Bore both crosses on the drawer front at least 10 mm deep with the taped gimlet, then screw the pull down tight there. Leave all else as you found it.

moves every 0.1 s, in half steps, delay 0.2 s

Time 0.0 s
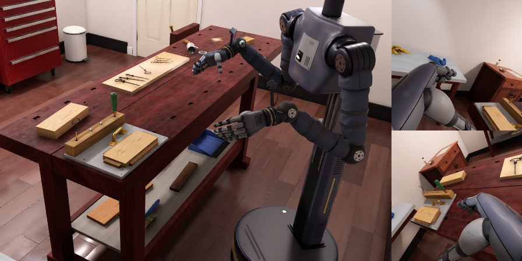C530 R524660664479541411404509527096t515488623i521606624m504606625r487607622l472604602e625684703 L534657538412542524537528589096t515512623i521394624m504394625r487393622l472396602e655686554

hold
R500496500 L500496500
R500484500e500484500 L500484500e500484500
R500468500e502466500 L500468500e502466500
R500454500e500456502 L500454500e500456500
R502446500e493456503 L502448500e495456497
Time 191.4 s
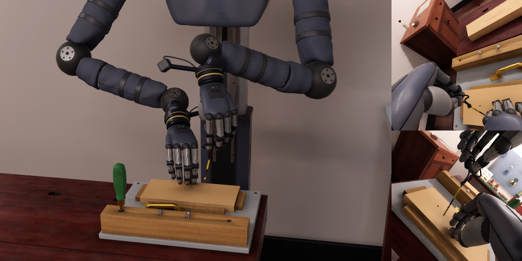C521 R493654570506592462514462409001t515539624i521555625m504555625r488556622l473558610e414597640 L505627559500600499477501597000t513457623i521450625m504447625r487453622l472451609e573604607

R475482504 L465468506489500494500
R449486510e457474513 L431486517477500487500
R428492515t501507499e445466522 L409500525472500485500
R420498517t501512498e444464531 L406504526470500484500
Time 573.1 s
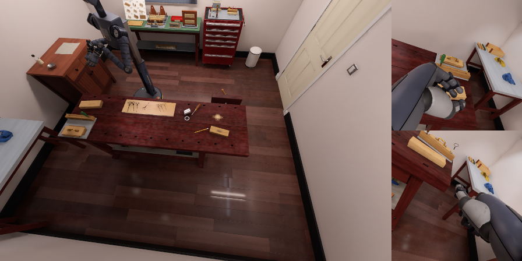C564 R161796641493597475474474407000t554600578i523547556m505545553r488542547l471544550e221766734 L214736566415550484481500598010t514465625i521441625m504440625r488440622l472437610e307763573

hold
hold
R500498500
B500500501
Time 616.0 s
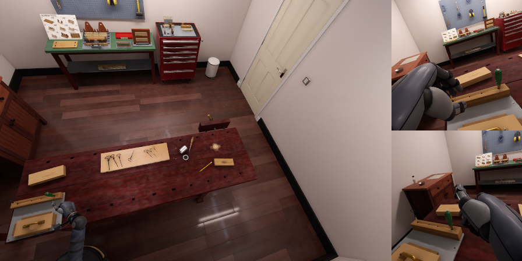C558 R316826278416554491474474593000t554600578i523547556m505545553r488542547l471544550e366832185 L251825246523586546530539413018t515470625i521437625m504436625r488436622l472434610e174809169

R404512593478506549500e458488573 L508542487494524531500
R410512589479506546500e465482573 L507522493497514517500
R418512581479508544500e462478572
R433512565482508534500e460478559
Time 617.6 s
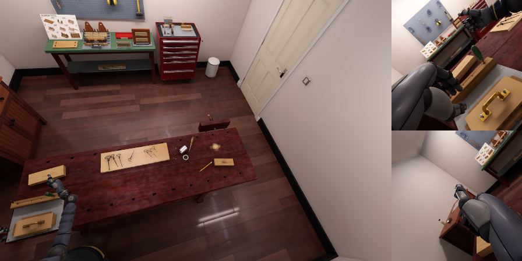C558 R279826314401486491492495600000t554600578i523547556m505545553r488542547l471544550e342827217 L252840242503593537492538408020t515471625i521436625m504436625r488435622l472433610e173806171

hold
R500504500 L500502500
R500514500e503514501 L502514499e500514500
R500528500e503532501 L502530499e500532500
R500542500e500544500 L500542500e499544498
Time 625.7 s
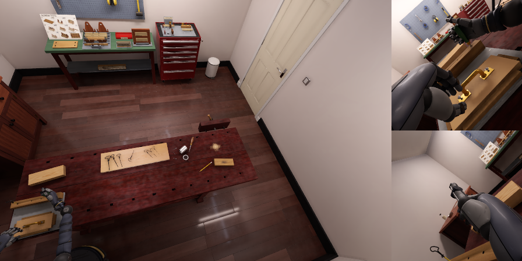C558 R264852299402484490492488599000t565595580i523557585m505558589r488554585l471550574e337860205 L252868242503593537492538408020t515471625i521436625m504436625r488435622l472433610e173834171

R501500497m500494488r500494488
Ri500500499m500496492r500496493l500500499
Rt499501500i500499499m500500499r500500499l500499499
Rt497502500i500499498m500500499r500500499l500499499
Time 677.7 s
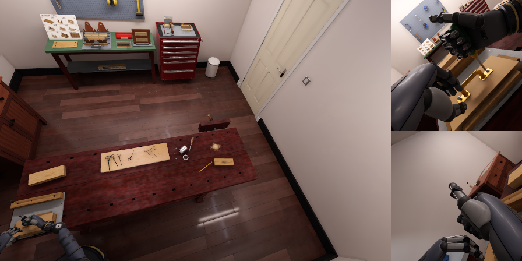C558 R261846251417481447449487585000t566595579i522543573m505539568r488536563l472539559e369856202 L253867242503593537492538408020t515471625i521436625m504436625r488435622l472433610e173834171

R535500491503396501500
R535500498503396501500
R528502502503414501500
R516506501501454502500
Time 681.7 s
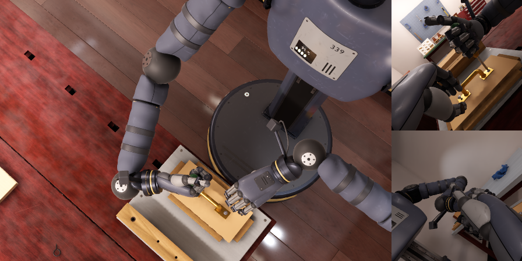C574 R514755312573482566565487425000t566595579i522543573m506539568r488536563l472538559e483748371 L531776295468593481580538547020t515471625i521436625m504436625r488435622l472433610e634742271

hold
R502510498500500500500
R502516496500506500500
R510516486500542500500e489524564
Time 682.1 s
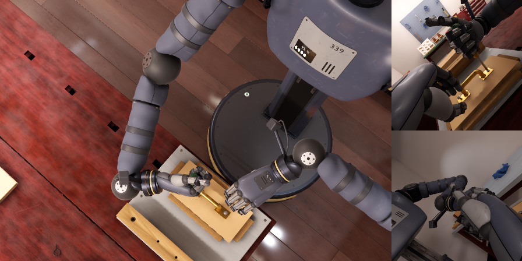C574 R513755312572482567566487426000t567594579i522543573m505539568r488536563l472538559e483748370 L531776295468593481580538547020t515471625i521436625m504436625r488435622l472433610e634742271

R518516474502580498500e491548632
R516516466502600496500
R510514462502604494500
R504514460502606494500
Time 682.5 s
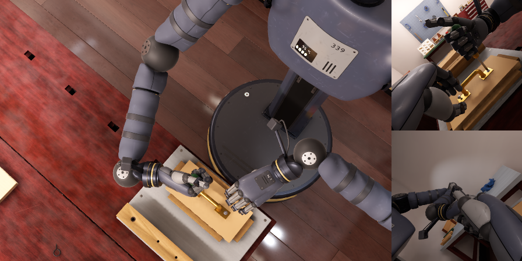C574 R517755309588484544542486410000t567594579i522543573m506538567r489536563l473538559e481752383 L531776295467593481580538547020t515471625i521436625m504436625r488435622l472433610e634742271

R498514458502606494500i500501497
R490516460502606494500e623550589
R482516462500606492500
R476516470500600492500r500502497l499502498
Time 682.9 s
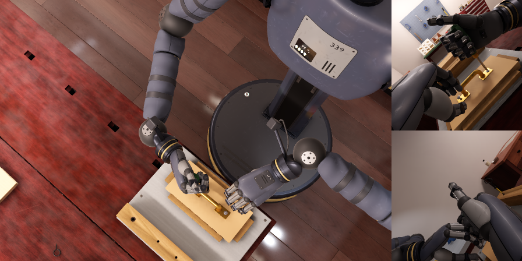C574 R519755298595484473471485405000t567595579i522542572m506538567r489535562l473537558e493763411 L531776295468593481580538547020t515471625i521436625m504436625r488435622l472433610e634742271

R472516476500592492500m499502496e724534486
R476512482500570492500e686512470
R486502492500538494500e604500477
R496496502498498494500e494500504
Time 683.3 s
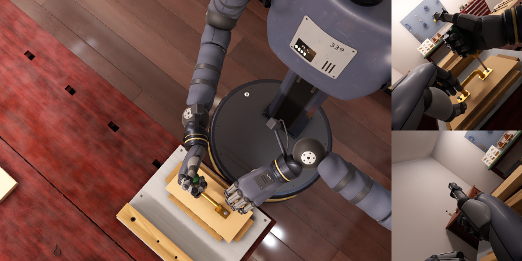C574 R514755290556483419417485446000t567594579i522542572m506537567r489535561l473537558e528771417 L531776295468593481580538547020t515471625i521436625m504436625r488435622l472433610e634742271

R506494512496458496500e394496521
R516494518498434496500e348484518
R518498524500418498500i500501500m500501501r500501501l500501501e334468498
R518500528500406500500e338456470
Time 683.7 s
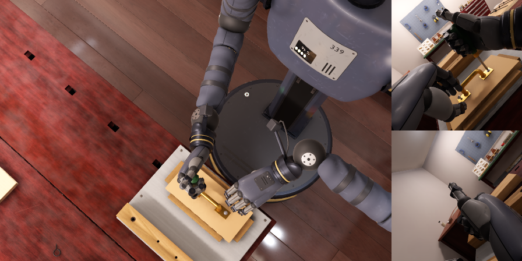C574 R513754289555482419417487447000t567594579i522542572m505537567r489535561l472538558e527771418 L531776295468593481580538547020t515471625i521436625m504436625r488435622l472433610e634742271

R512500532500400502500e359450439
R504500534500398502500i500501499m500501500r500501501l500501501e389450409 L502502498
R496500538498396502500i501500495m500502494r500502495l500501497 L500502500
R490500538498396502500 L500500500
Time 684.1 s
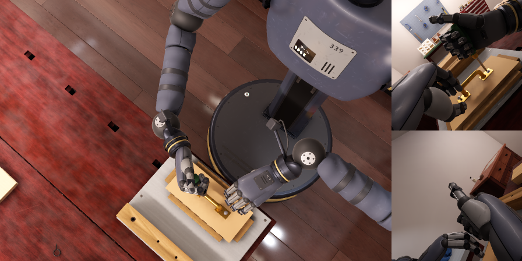C574 R519754297593481469467487407000t567595579i521542574m505538569r489535564l472538560e495763412 L531776295468593481580538547020t515471625i521436625m504436625r488435622l472433610e634742271

R484500534500396504500
R478500528500400504500
R482504518500432502500i500501497
R492508508500470502500
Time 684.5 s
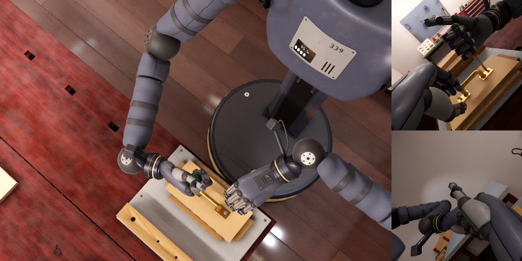C574 R516754308589481542540487409000t567595579i522542572m505537567r488535562l472538558e482753385 L531776295468593481580538547020t515471625i521436625m504436625r488435622l472433610e634742271

R500508502
R502506500498498500500
hold
R500506498
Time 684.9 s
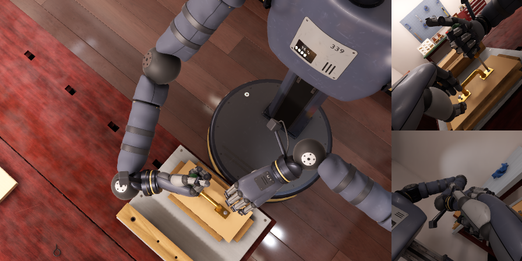C574 R513755312572482567566488426000t567594579i522542572m505537567r488536562l472538558e483747370 L531776295468593481580538547020t515471625i521436625m504436625r488435622l472433610e634742271

Ri500501499m500501500r500501501l500501501
R502510498r500501500
R502514496500502498500i500501498m500501499
R510516488500534498500r500501499
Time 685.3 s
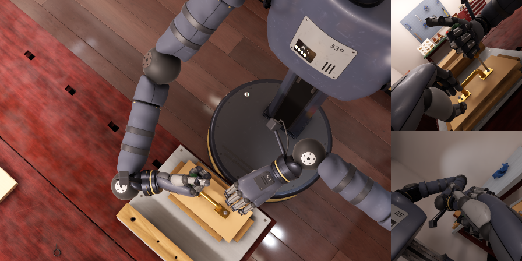C574 R513755312572482567566487426000t567594579i522542573m505538567r488536562l472538559e483747370 L531776295468593481580538547020t515471625i521436625m504436625r488435622l472433610e634742271

R520516476502574498500l499501500e493550624
R518514470502598496500i500500494m500503493r500502494l499501495e506558658
R514512466502604494500
R508512460502606494500
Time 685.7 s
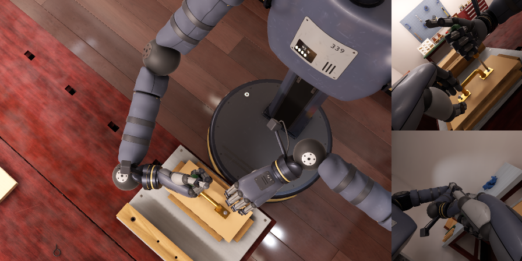C574 R516756309587485548546486412000t567595579i522542573m505537568r489535563l473537561e482752381 L531776295468593481580538547020t515471625i521436625m504436625r488435622l472433610e634742271

R502514454500606494500m500503495r500502496
R490514456500606494500l499502497
R482514462498606494500m499503495e659554562
R476514468496600494500m499503495r499502496e694550526
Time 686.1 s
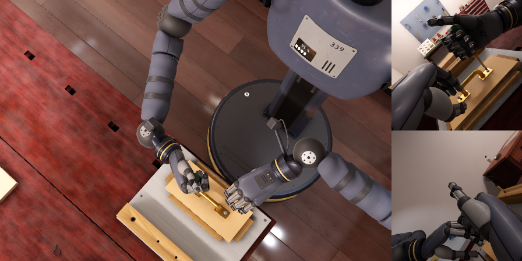C574 R519755299596484477475485404000t567594579i522541571m506536564r489535559l473537557e492762410 L531776295468593481580538547020t515471625i521436625m504436625r488435622l472433610e634742271

R472514474498594494500e718534490
R474516480498576494500m500503495e706514466
R482518488500544496500i500502495m500503495r500502497
Rr500502497l499501498
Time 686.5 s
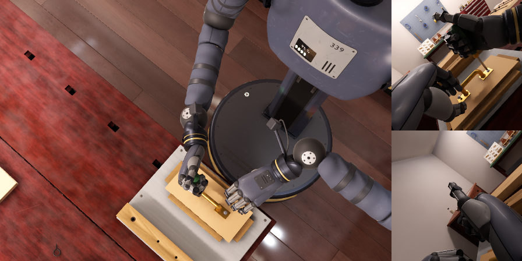C574 R514755290558483420419485444000t567594579i522540571m505535563r488534557l473537556e526771418 L531776295468593481580538547020t515471625i521436625m504436625r488435622l472433610e634742271

R490514500i500502495m500503495r500502497
hold
R494508500r500502497l499502498
R496498498i500502495m500503495
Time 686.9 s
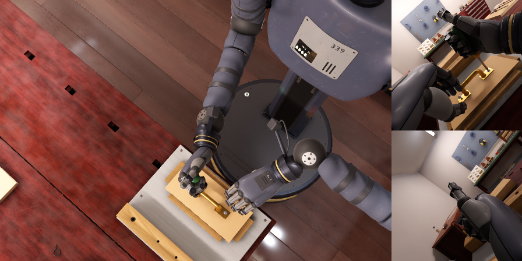C574 R512756288543483411410486459000t568594579i522540570m505535562r488534556l473536556e540772415 L531776295468593481580538547020t515471625i521436625m504436625r488435622l472433610e634742271

R500490500498490498500r500502497
R508488508498462498500l499501498e390498523
R516492516498436500500e340486522
R518498522498418500500r500502497e322468504
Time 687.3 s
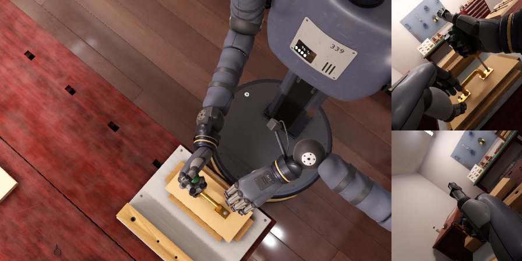C574 R512755288545483412411488457000t568594579i522539570m505535561r488534556l473536555e537772416 L531776295468593481580538547020t515471625i521436625m504436625r488435622l472433610e634742271

R518498526500406500500e328454476
R514500532500400502500e353448444 L502502498
R510500536498398502500r500502497l499501498e385450415
R500500538498396502500
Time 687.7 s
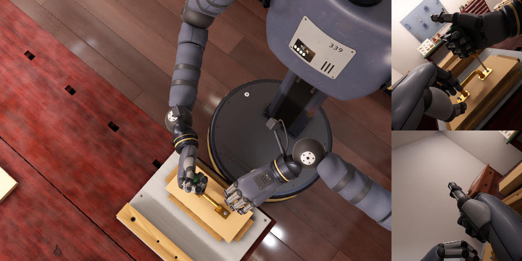C574 R517754294584482450447488416000t568594579i522539570m505535561r488534556l473536555e502766417 L530776295468593481580538547020t515471625i521436625m504436625r488435622l472433610e634742271

R490498538500396502500 L500500500
R484498536500398502500i500502495
R480500532498398500500
R482502522498422500500
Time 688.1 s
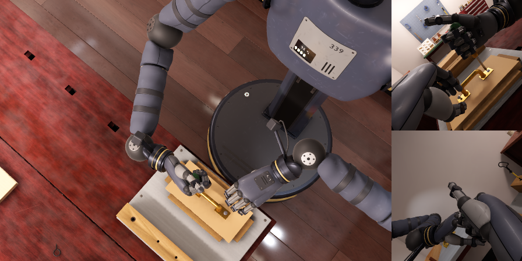C574 R518754305596482521519488403000t568594579i522539570m505535561r488534556l472536554e483756395 L531776295468593481580538547020t515471625i521436625m504436625r488435622l472433610e634742271

R492506510498462502500
R500508506
hold
hold
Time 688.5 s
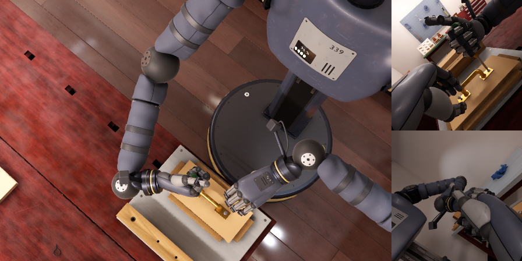C574 R514755312573482566565488425000t568594579i522539570m505535561r488534556l472536555e483748371 L531776295468593481580538547020t515471625i521436625m504436625r488435622l472433610e634742271

hold
hold
R502510498i500501498m500502499r500502500l500501500
R502516496500504498500
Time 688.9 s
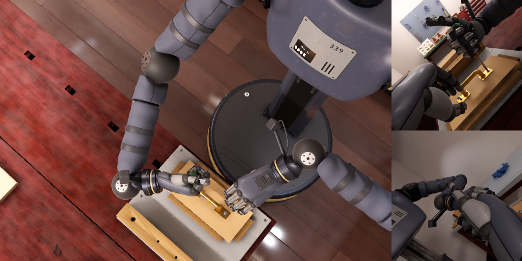C574 R514755312572483567566487426000t568594579i522539570m505535561r488534556l472536555e483748370 L530776295468593481580538547020t515471625i521436625m504436625r488435622l472433610e634742271

R508518490502526498500i501502494m500504494r500502496l499502497e496516536
R516516482502552498500
R516516472502576496500i500502494
R514516464502592494500i500502494m499504495r500502496
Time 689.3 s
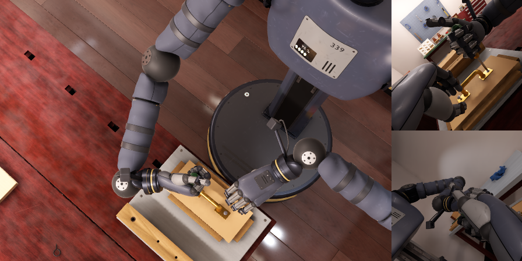C574 R515756311577484562560487421000t568594579i522539570m506534561r488534556l473536555e482748373 L531776295467593481580538547020t515471625i521436625m504436625r488435622l472433610e634742271

R508516458502598494500e541550634
R502516456502598494500l499502498
R492516460500592494500r500502496l499502498
R486518468500580494500l499502498
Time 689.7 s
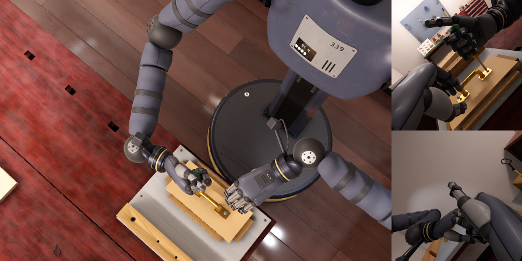C574 R520755304599485508506486401000t568594578i522538569m506534559r488533553l473535553e484757400 L531776296467593481580538547020t515471625i521436625m504436625r488435622l472433610e634742271

R486518480500550492500
Rl499502498
Ri500503494
Rr500502497l499502498
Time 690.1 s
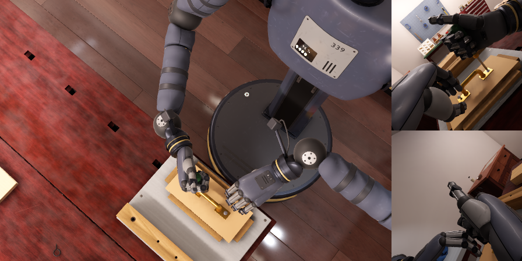C574 R519755296590485458456487411000t569594578i522537569m506534559r488533552l473535553e497764415 L531776295467593481580538547020t515471625i521436625m504436625r488435622l472433610e634742271

R492514498 L498500498
R494506498i500502495 L510500490
R494496498m500504496 L524502480
R494488498498504498500 L538502472
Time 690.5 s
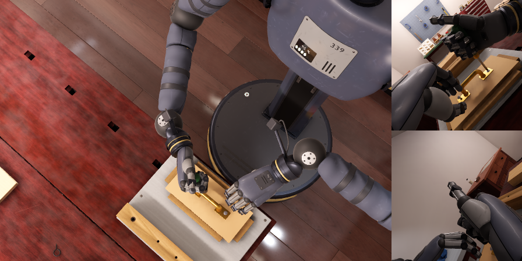C574 R519756295589484457455488412000t569594578i522537568m506534559r488533552l473535552e498764415 L531776295467593481580538547020t515471625i521436625m504436625r488435622l472433610e634742271

R496478498 L548500468
R496464498i500502496 L554498467
R498454498r500502498e472486500 L554500465e564446493
R502452490e466484494 L550500467
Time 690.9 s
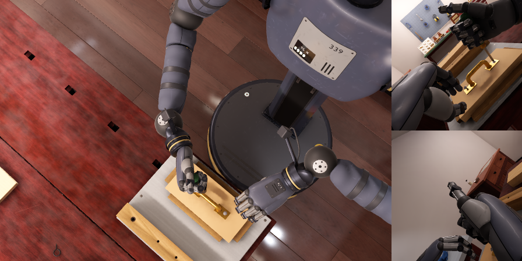C574 R518754295588482456453489412000t569594579i522537569m506534559r488533552l473535552e498764416 L538776290468593481580537547020t515471625i521436625m504436625r488435622l472433610e645737270

R514456480 L542500470
R536472466500496502500m500503497 L534502476
R556490455 L526500482
R565500449500496500500i500502500m500502501r500501502l500501501 L516500490
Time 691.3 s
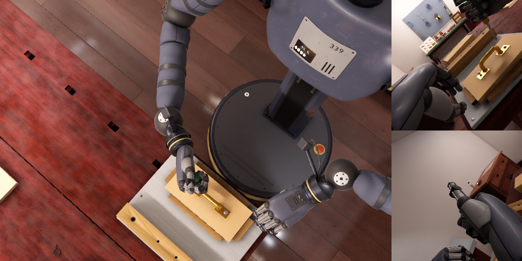C574 R519744293588482455453488413000t569594579i522537569m506534559r488533552l472535552e492762414 L549776283468593481580538547020t515471625i521436625m504436625r488435622l472433610e657726269

R563502451500496500500
R554504459500496500500m500502501l500501501
R542512470i500501499m500502501r500501501l499501501e516506464
R528520486i500502494m500503494r500501495l499501496
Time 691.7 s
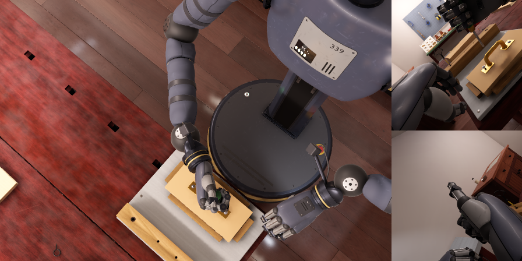C574 R532743283589482459456487411000t568594579i522538571m506534561r488533555l473535554e495764403 L553776280468593481580538547020t515471625i521436625m504436625r488435622l472433610e661723270

R514526498l499501496
R506524504
R502518504
R502510502
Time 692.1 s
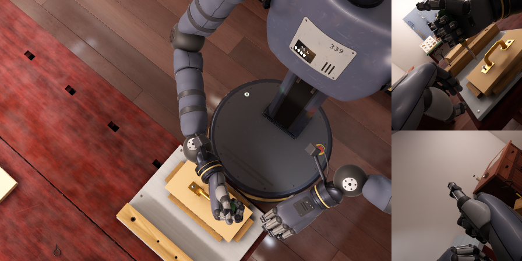C574 R538746279590482460457487411000t568594579i522538570m506534560r488533553l472535553e499766398 L553776280468593481580538547020t515471625i521436625m504436625r488435622l472433610e661723270

hold
hold
hold
hold
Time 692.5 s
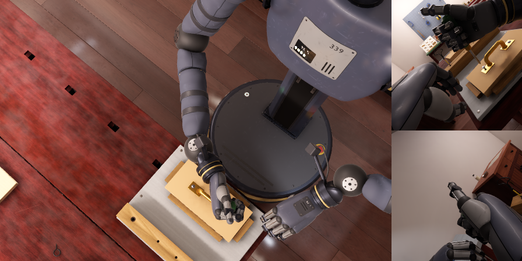C574 R539749279590482460457487411000t568594579i522537570m506533559r488533553l472535552e501767399 L553776280468593481580538547020t515471625i521436625m504436625r488435622l472433610e661723270

hold
R498500502
hold
R498500502
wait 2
R498500506500478500500
R494502514500456500500
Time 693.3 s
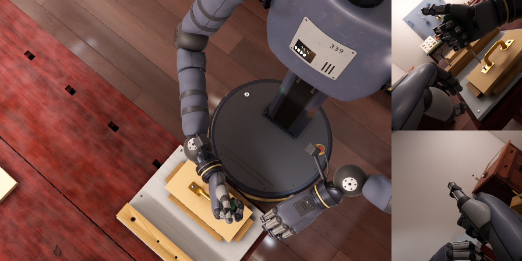C574 R538749279590482459457487411000t568594579i522537570m506533559r488533553l472535552e501767399 L553776280468593481580538547020t515471625i521436625m504436625r488435622l472433610e661723270

R488504520502440500500i500502500m500502501r500501502l500501501
R488504524502428500500e441454425
R490504526500420500500l500501501e453448404
R492502526500418500500i500501499m500502501r501501501l500501501
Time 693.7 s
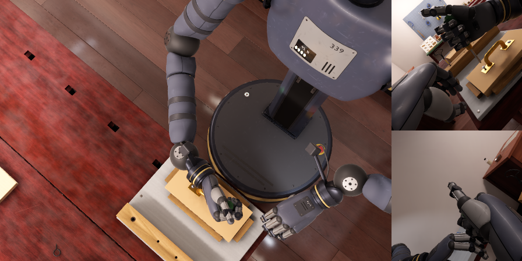C574 R538749283597482485483488402000t568594579i522538570m506533560r488533553l472535553e494762393 L553776280468593481580538547020t515471625i521436625m504436625r488435622l472433610e661723270

R494502526500422502500i500501494m500503495r500501497l500501497
R496502524500430502500i500501492m500503493r500502494l499501496
R498502520500442500500
R500500516500456500500
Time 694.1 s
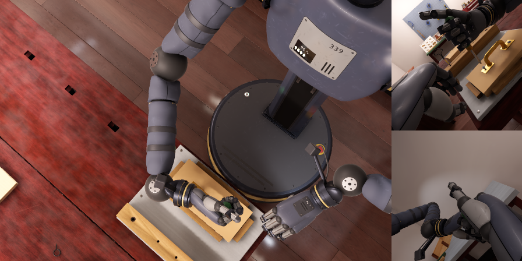C574 R535750291590482540539488409000t568594579i522538572m505534562r488533556l473535555e488752371 L553776280468593481580538547020t515471625i521436625m504436625r488435622l472433610e661723270

R500500510500476502500
hold
Ri500503495
Ri500503496r500502498
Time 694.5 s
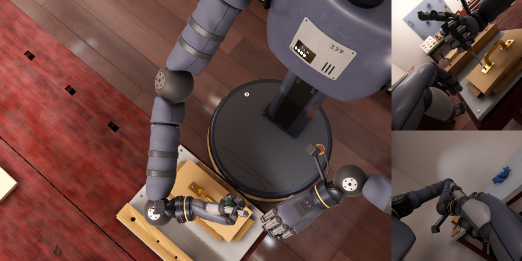C574 R534751295572481566566489425000t568594579i522537569m505533559r488533553l472535552e492745357 L553776280468593481580538547020t515471625i521436625m504436625r488435622l472433610e661723270

hold
R504500500
hold
R504500502
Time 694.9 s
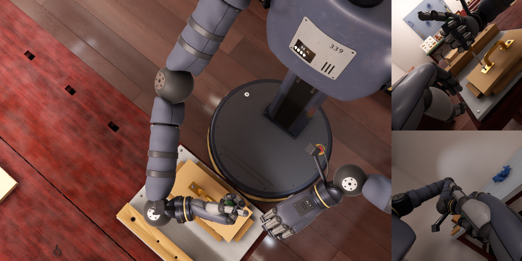C574 R534751295572482567566489426000t568594579i522537570m505533559r488533553l472535552e492745357 L553776280468593481580538547020t515471625i521436625m504436625r488435622l472433610e661723270

hold
hold
hold
R498502500
